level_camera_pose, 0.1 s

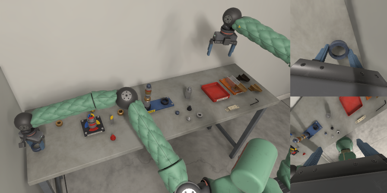R 456 621 1036, 0 100 0, 100 0 3, 110. L -524 1040 666, 0 100 0, -97 0 24, 59. Base. Camera 1078, 5 69 73, 100 -7 0
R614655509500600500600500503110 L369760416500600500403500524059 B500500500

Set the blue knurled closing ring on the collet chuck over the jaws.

L374747420500600500400500509049
